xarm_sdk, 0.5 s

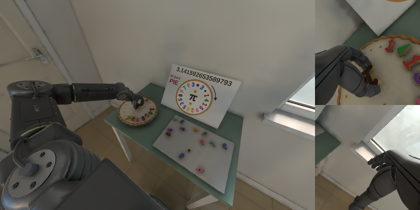R 522 -318 328, 0 0 -100, 100 0 0, 81, tips 13 -10 103, 18 89 104, 3 90 105, -11 90 102, -24 88 86. L 482 445 76, 1 0 -100, -100 -1 -1, 42, tips 13 -11 105, 20 -67 105, 6 -66 106, -8 -35 50, -18 -34 46. Base. Camera 121 47 587, 59 41 -69, 57 -82 0
right.set_servo_cartesian([521.6, -317.5, 328.0, -179.9, 0.1, 90.0])
right.set_gripper_position(850)
right.move_thumb(12.5, -10.4, 103.3)
right.move_index(17.7, 89.0, 104.3)
right.move_middle(3.3, 89.6, 105.3)
right.move_ring(-10.5, 89.9, 102.2)
right.move_little(-23.7, 87.8, 85.8)
left.set_servo_cartesian([482.2, 445.2, 76.4, -179.7, 0.1, -89.6])
left.set_gripper_position(447)
left.move_thumb(13.0, -11.5, 104.5)
left.move_index(19.9, -66.6, 105.1)
left.move_middle(5.6, -66.3, 105.7)
left.move_ring(-7.9, -34.9, 50.4)
left.move_little(-17.7, -34.3, 45.6)
base.move(0.0, 0.0, 0.0)

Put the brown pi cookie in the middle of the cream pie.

right.set_servo_cartesian([521.5, -317.4, 328.1, -179.9, 0.1, 90.0])
left.set_servo_cartesian([482.1, 443.0, 70.5, -179.7, 0.1, -90.2])
left.set_gripper_position(289)
left.move_thumb(13.0, -17.4, 104.2)
left.move_index(19.9, -64.2, 104.7)
left.move_middle(5.6, -63.4, 104.8)
left.move_ring(-8.0, -35.0, 50.4)
left.move_little(-17.1, -33.7, 46.2)
base.move(-0.1, 0.1, 0.0)
